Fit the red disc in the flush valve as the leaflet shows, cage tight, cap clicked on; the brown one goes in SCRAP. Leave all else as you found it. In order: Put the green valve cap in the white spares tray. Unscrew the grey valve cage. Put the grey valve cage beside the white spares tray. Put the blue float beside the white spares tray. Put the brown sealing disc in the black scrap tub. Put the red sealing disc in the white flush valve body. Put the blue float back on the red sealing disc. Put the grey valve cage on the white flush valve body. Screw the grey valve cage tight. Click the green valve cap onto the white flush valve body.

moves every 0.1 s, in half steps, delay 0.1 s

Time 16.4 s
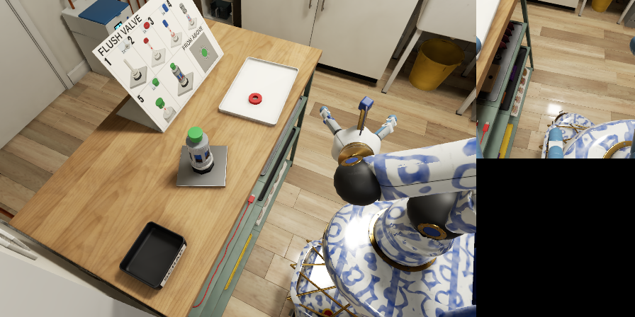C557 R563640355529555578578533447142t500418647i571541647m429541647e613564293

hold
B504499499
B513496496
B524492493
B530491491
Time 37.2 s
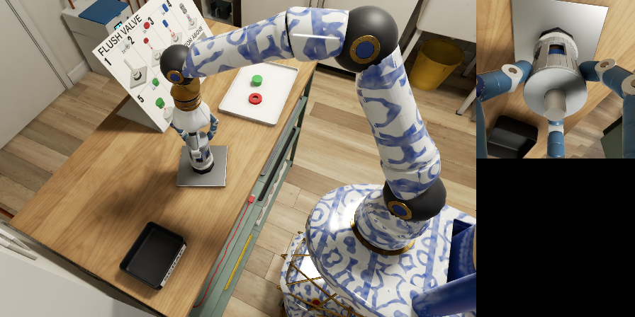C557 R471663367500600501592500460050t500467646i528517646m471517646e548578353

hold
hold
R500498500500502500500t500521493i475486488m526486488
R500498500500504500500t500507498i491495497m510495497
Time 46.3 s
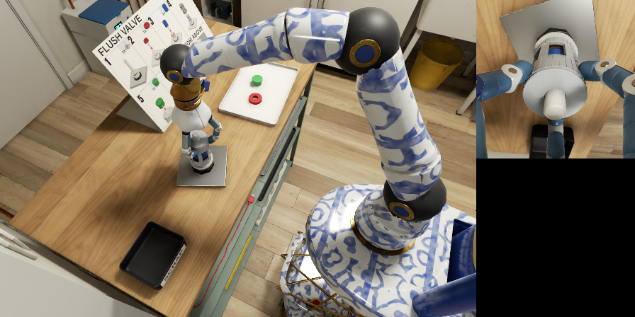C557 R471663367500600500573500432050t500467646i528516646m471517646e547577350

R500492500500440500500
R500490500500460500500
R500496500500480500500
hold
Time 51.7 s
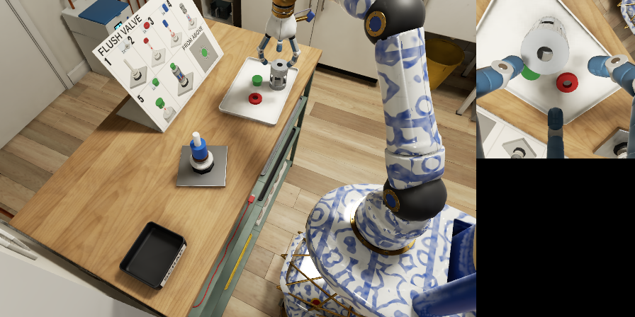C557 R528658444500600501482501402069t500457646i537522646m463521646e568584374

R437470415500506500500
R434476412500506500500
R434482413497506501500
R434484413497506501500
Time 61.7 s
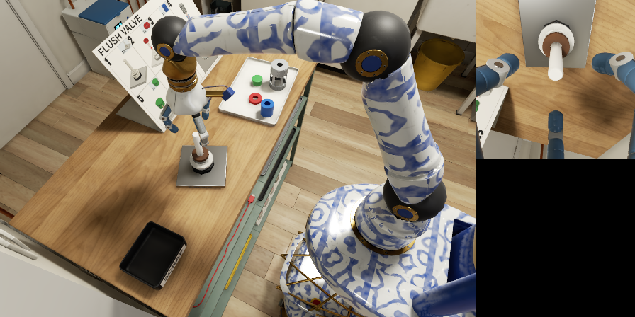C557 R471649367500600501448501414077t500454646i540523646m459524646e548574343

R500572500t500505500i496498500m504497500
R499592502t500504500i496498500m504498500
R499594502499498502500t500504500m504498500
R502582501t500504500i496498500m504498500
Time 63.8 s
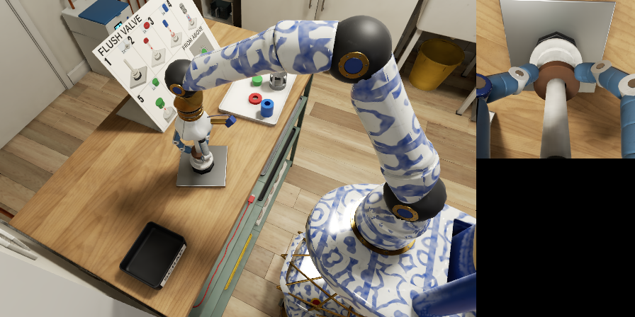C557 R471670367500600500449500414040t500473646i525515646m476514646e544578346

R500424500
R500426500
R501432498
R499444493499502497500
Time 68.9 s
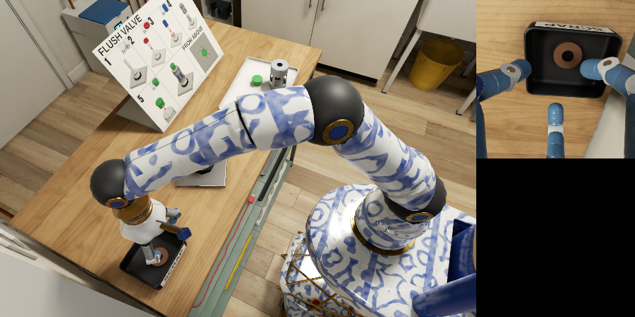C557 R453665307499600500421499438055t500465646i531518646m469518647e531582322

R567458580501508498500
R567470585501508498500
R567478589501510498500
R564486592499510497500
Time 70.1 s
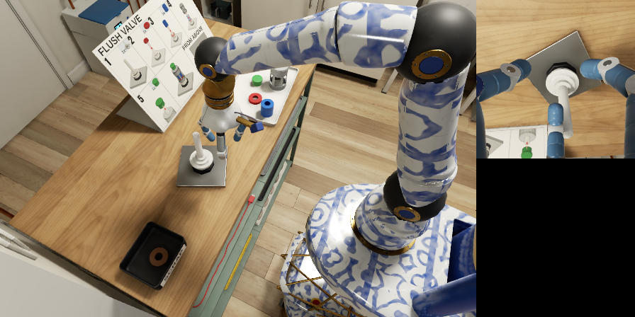C557 R490655363500600499411499454055t500465646i531518646m469518647e561566334

R545520601502508501500
R542522602503508499500
R538524600501508498500
R536528601500510500500
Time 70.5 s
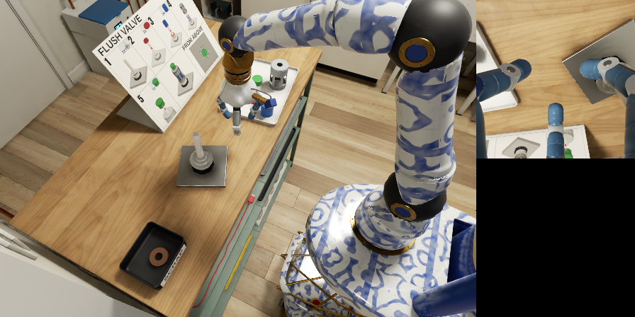C557 R499659384500600500408499460055t500465646i531518646m469518647e561567340

R534530601502510501500
R531534602503510499500
R528538600503508499500
R525544601502508501500
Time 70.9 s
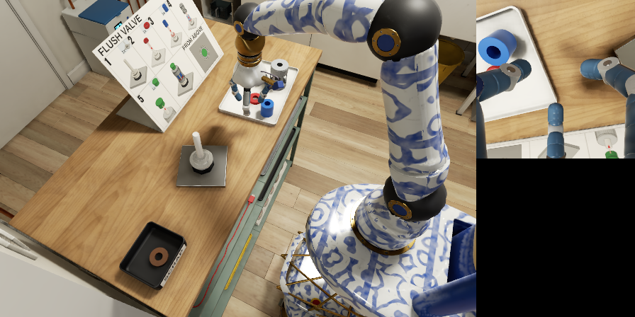C557 R506665405500600499406500466055t500465646i531518646m469518647e558572351

R521548599502508501500
R517556591502510501500
R512564580502510501500
R508558556
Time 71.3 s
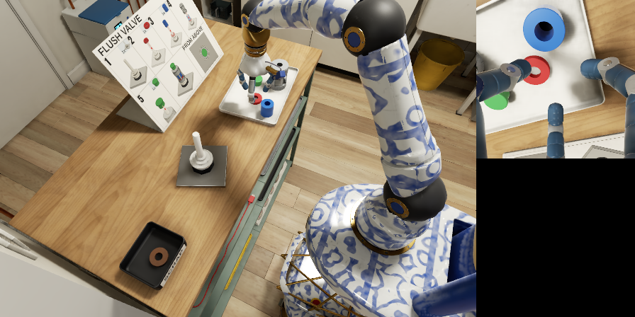C557 R511675425500600499404500472055t500465646i531518646m469518647e554582364

R504548530502504501500
R498526510
hold
hold
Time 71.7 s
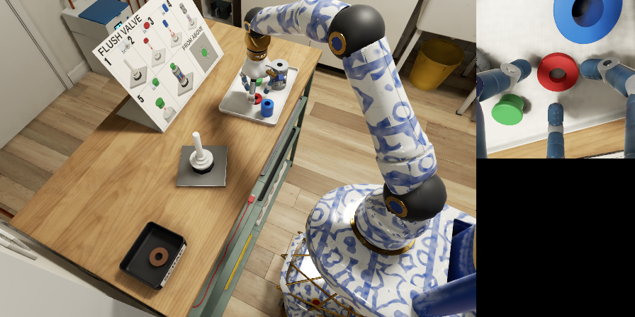C557 R512685433500600499403500475055t500465646i531518646m469518647e552589372

R501500498
hold
hold
R501502498
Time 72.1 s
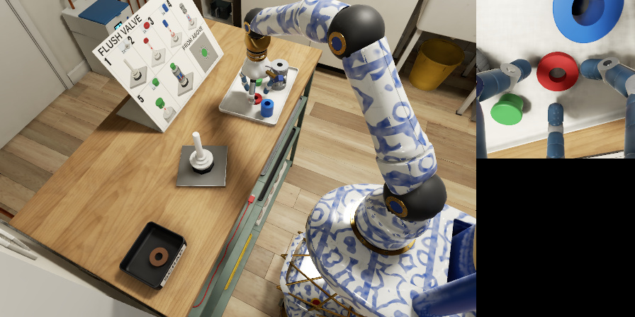C557 R512685433500600500403500475055t500465646i531518646m469518647e552588371

R500506496
R500508496
R500506496
R501506498
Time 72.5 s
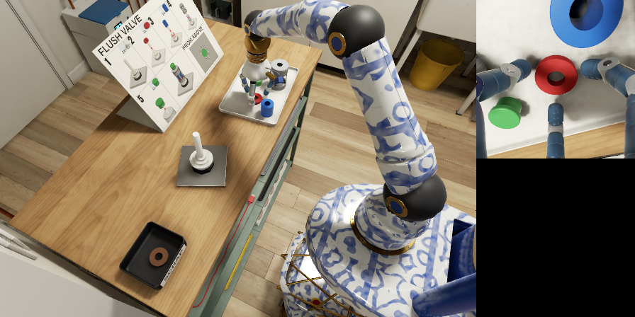C557 R512687433500600500403500475055t500465646i531518646m469518647e552588371

R500506500
R500508500
R500508500
R500506500
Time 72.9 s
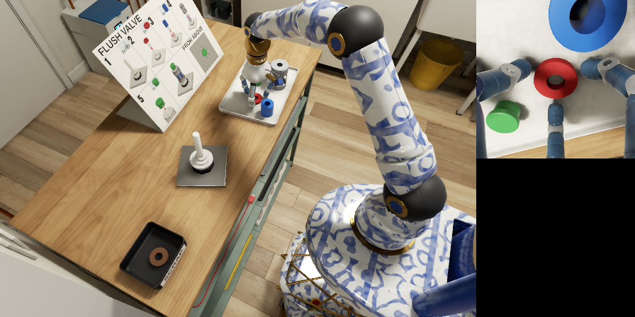C557 R512688432500600500403500475055t500465646i531518646m469518647e552589371

R500506500
R500506500
R500506500
R500504500
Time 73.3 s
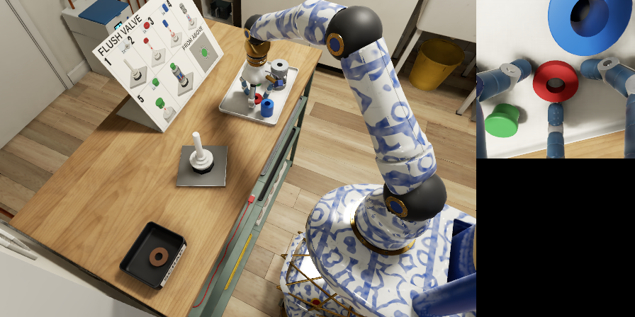C557 R512689433500600500403500475054t500465646i531518646m469518647e551589372

R500500500
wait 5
R500498500
R500496500
hold
hold
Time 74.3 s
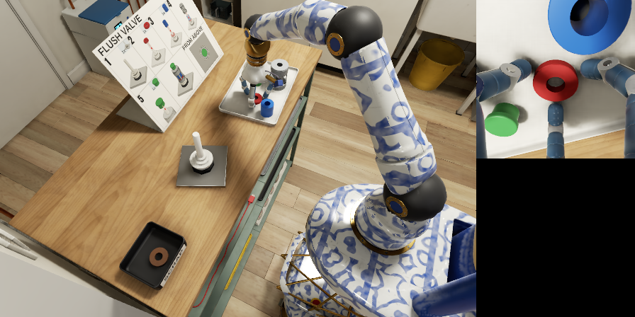C557 R512689433500600500403500475055t500465646i531518646m469518647e551589372

hold
Rt500505500i497498501m505497500
hold
Rt500505500i496498500m505497500
Rt500505500i495497500m505497500
Rt500505500i495497500m505497500
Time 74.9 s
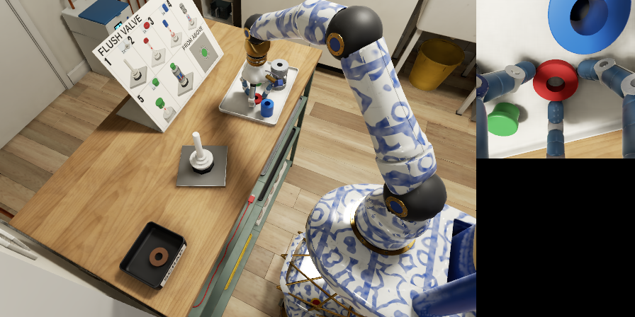C557 R512689433500600500403500475046t500470646i528516647m474515647e551589372

Rt500502500i496497500m502499500
Rt500503499i495497498m505497498
Rt500509496i488493494m513492494
Rt500515494i481490491m520489490
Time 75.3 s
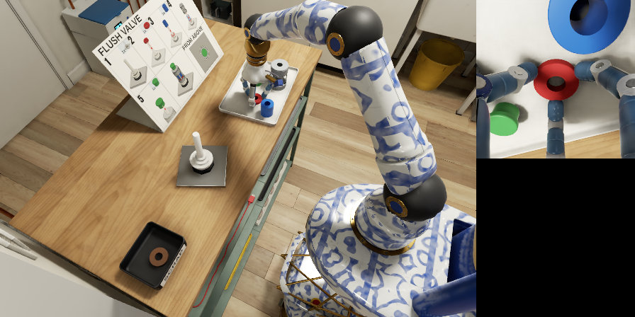C557 R512689433500600500403500475041t500472647i525514647m475514647e551589372

Rt500514495i484491493m517490492
Rt500514494i483490492m519490491
Rt500515494i482489492m519489491
hold
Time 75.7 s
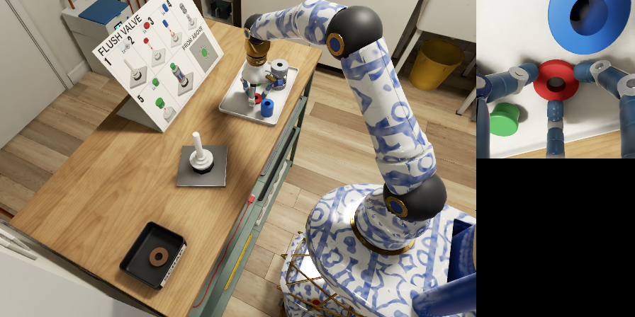C557 R512689433500600500403500475039t500473646i524514646m476513646e551589372

hold
R501488498
R500474496502498501500
R490456483502492501500
R478444466500484500500
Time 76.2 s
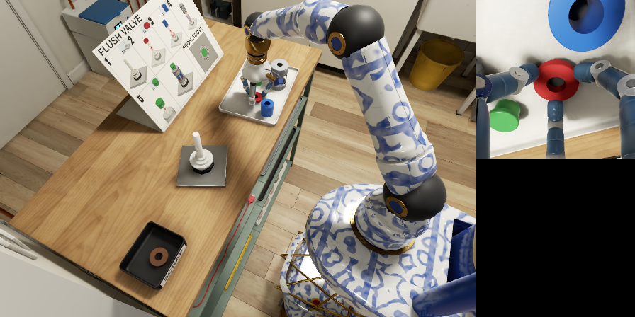C557 R512687432500600500403500475039t500473646i524514646m476513646e552588371

R465438445501478498500
R458436433501474498500
R452438426498474499500
R449442423498474499500
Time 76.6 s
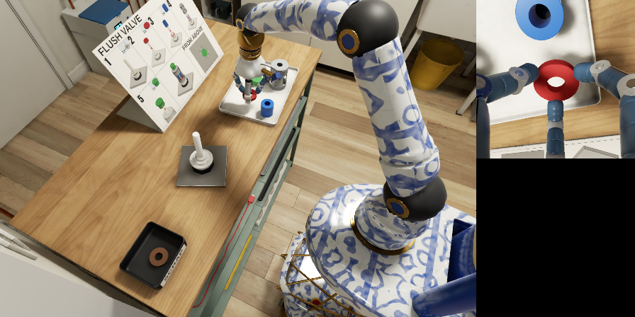C557 R505674422500600501408500461039t500473646i524514646m476513646e553581363

R450446421498474499500
R449446418498472499500
R449450418498472499500
R448452420500474500500
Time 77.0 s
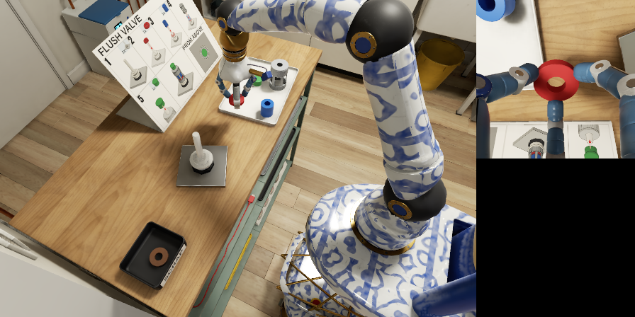C557 R495663406500600501417500444039t500473646i524514646m476513646e553576354

R447454417500474500500
R448456415498474499500
R445462416498474499500
R445464416497474501500
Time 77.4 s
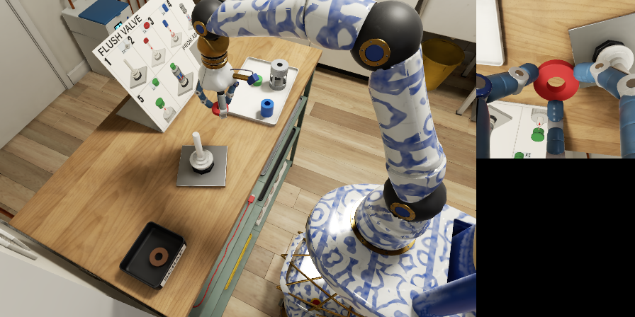C557 R484653388500600501429501429039t500473646i524514646m476513646e552573347

R445472416499474502500
R453482424500478500500
R466498448498484499500
R481510470498490499500
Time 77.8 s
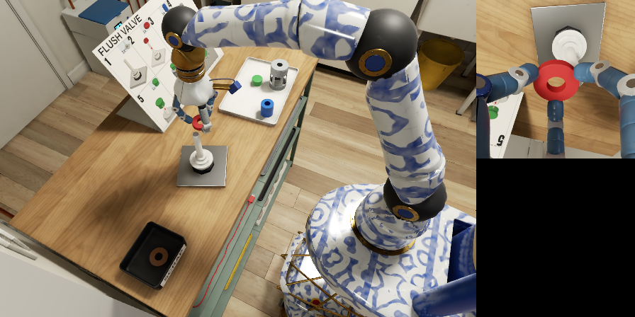C557 R473647372500600501443501418039t500473646i524514646m476513646e549573342

R492512488
R497506497499498502500
R500500500
hold
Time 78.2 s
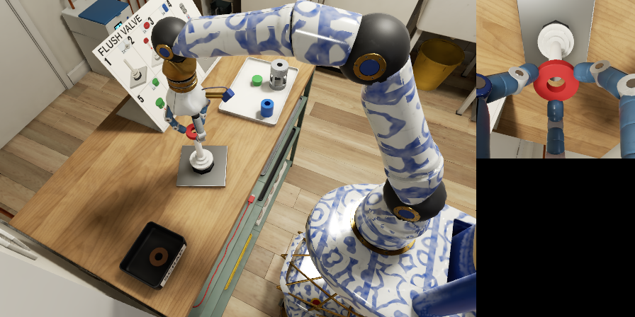C557 R471649367500600500447500415039t500473646i524514646m476513646e547574341

hold
R500504500
R502508501
R502510501
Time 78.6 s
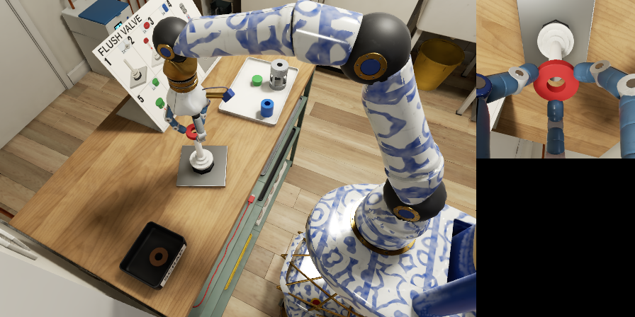C557 R471649367500600500447500415039t500473646i524514646m476513646e547574341

R501510503
R499512502
R500510500
R501506498
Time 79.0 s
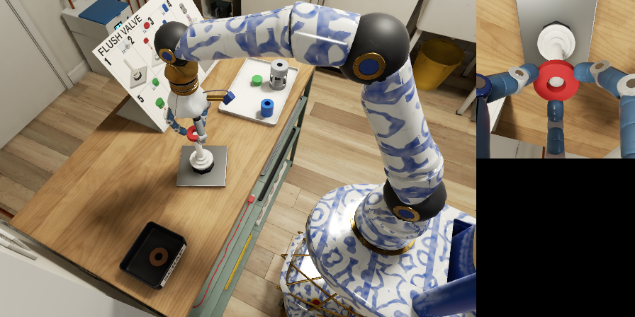C557 R471652368500600500447500415039t500473646i524514646m476513646e547574342

hold
hold
hold
R500514500
R500530500
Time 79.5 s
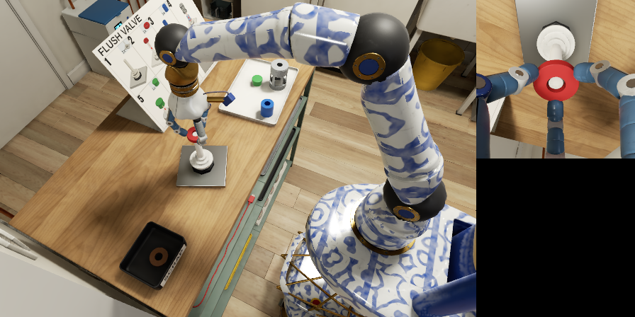C557 R471652367500600500447500415039t500473646i524514646m476513646e547574342

R500546500
R500556500
R502562501
R500560500
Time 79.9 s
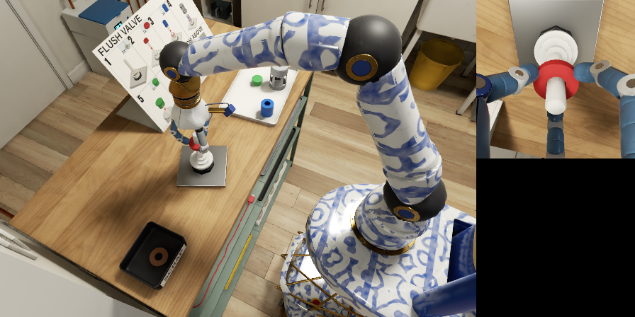C557 R471663367500600500447500415039t500473646i524514646m476513646e545575343

R500552500
R500542500
R500530500
R500520500
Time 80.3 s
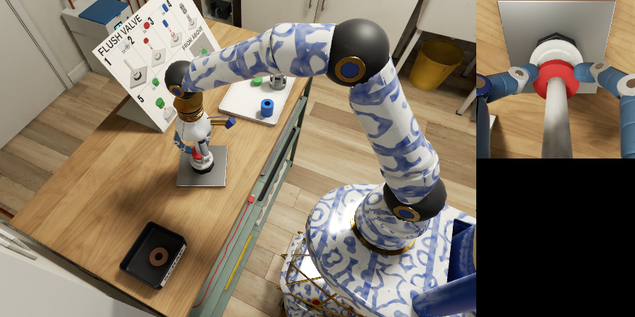C557 R471673368500600500447500415039t500473646i524514646m476513646e542578345

R500508500
hold
hold
Ri483488492m519490491
R500500500t500511496i487491494m515492494
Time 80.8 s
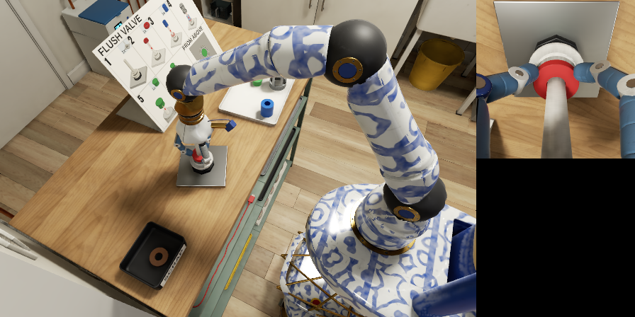C557 R471675368500600500447500415039t500473646i524514646m476513646e542578345

R500500500500502500500t500504499i495497499m505497499
Rt500499500i500501500m499500500
R500500500500502500500t500499500i501501500m499500500
Rt500498500i501501500m498501500
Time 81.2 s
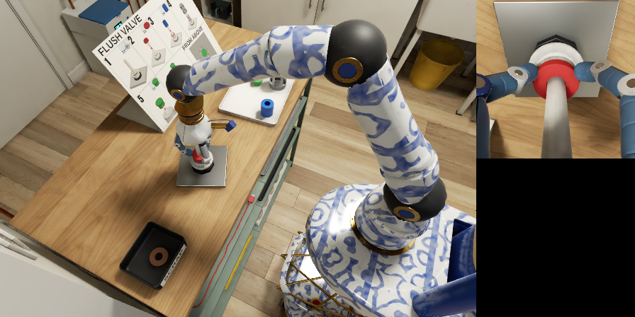C557 R471675368500600500446500416041t500472646i525515647m476514647e542578345

Rt500498500i502501500
Rt500494500i505503500m494503500
R500490500t500491500i508505500m491505500
R500474500t500492500
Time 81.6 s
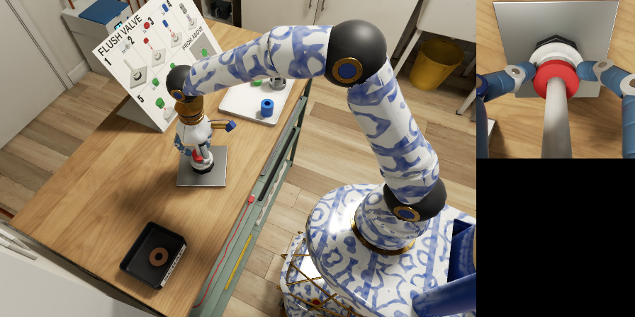C557 R471675368500600500446500416047t500468646i528516647m473515647e542578345

R500446500i504502500
R500422500t500498500
R502406501
R502406501
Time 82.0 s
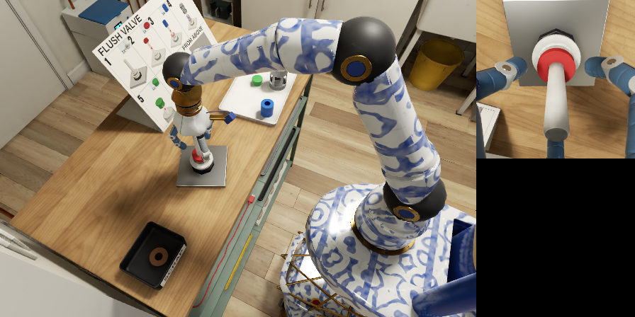C557 R471665368499600500446500416063t500461646i534520647m465520647e545576343

R505424504501502498500
R514456513
R533488534498504499500
R554510555498506499500
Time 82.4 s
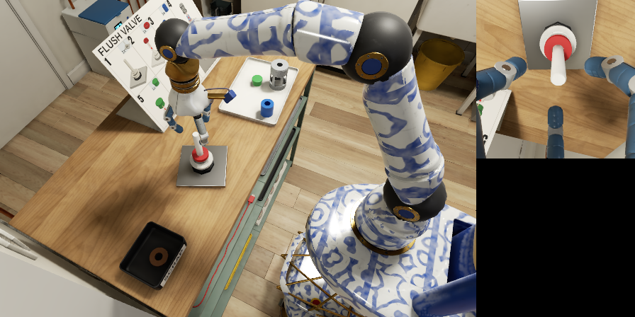C557 R472649369500600501445501416064t500460646i534520647m465520647e548573341

R568524568500508500500
R573532572500508500500
R576538575501508498500
R576540575501508498500
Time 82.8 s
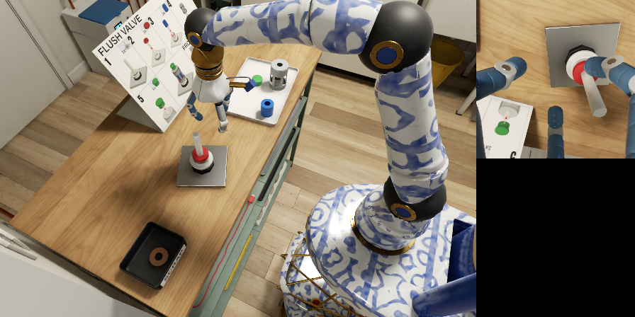C557 R485653382500600500441500419064t500460646i534520647m465520647e555571344

R576540575501510498500
R576540575500510500500
R572540574500508500500
R573542572502508501500
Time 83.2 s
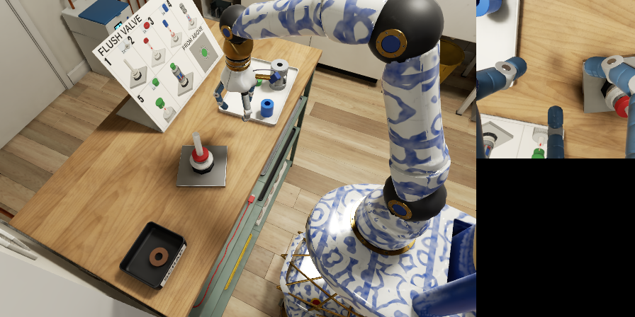C557 R501662397500600500436500423064t500460646i534520647m465520647e559571349

R573542572503508499500
R570540569501508498500
R554532555500506500500
R538522539502506501500
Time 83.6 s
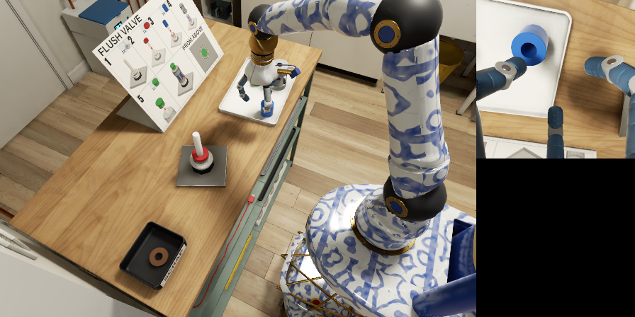C557 R516671412500600500432500427064t500460646i534520647m465520647e562573356

R520512518
hold
R500500500
hold
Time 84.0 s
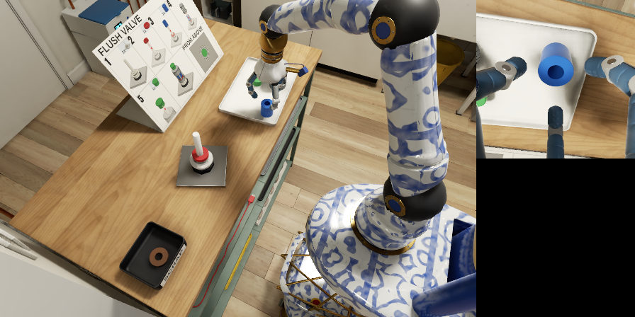C557 R521674418500600500430500429064t500460646i534520647m465520647e563574359

R500502500t500503500i498499500m503499500
R500512500t500505500i496498500m505497500
R499526502
R499536502t500505500i496498500m505497500
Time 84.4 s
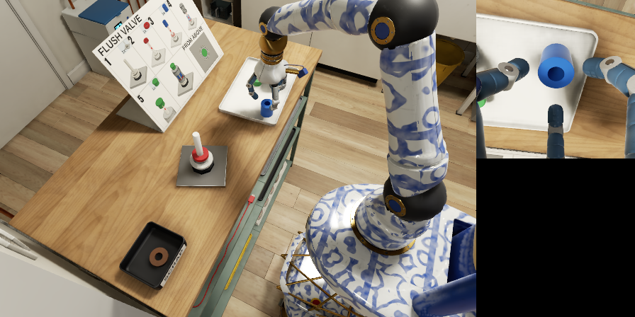C557 R521676418500600500430500429057t500464646i532519647m468518647e563574359

R500540500t500505500i496497500m505497500
R501532498t500505500i496497500m505497500
R498520499t500505500i496498500m505497500
R498510499t500505500i496498500m505497500
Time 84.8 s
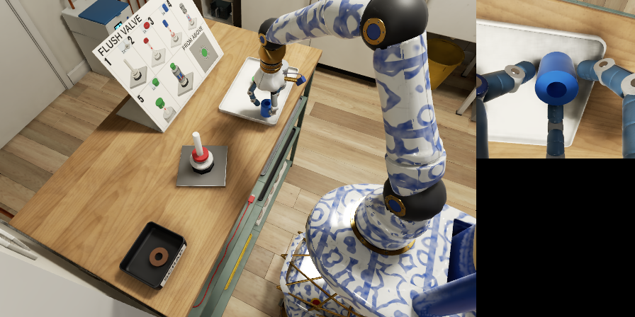C557 R521683418500600500430500429045t500470646i528516647m474515647e561577362

Rt500505500i496498500m505497500
Rt500505500i496498500m505497500
Rt500501500i499499500m502499499
Rt500507497i491495496m510494495
Rt500513494i483490492m518490491
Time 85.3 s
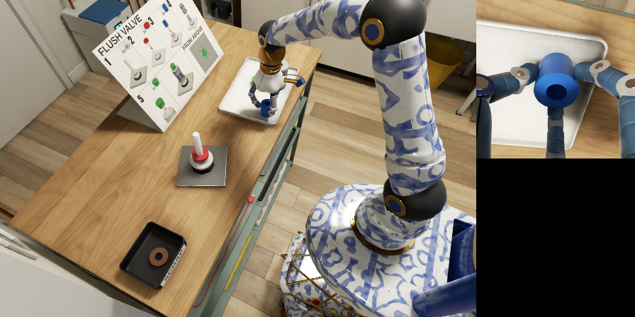C557 R520684418500600500430500429038t500473647i525514647m477513648e561577362

Rt500518492i478487489m523487488
Rt500512496i485491494m516491493
R500496500t500511496
R500486500
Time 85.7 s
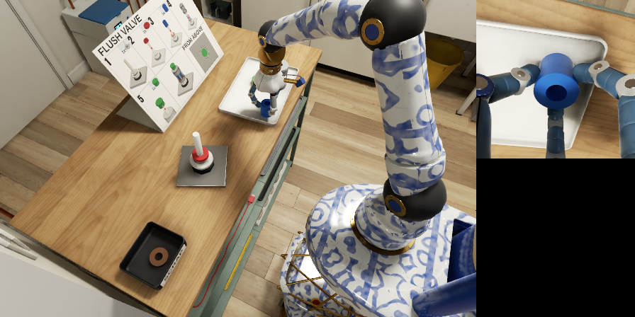C557 R520684418500600500430500429035t500475646i523514646m478512646e561577362

R497472497500498500500
R484452482500494500500
R467436466498490499500
R450430449498486499500
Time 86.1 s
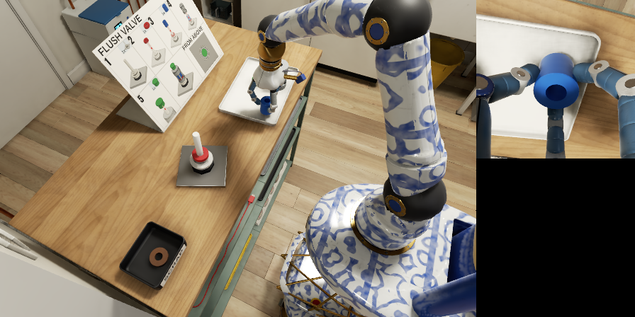C557 R519678416500600500431500428036t500474646i524513646m478512646e562575359

R441432441500484500500t500514494i483490492m517490491
R435434436500484500500t500515494i481489491m519489490
R432436432498484499500t500517493i479488490m522488489
R431440430498484499500m521488489
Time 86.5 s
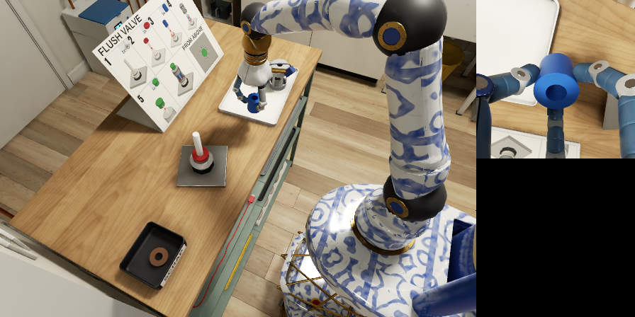C557 R508664405500600501439501421035t500475646i523513646m478512646e561571351

R431444430500484500500
R429446429500484500500
R427448428498484499500t500515494i482489491m519489491
R425452427497484501500t500513495i484490493m517490492
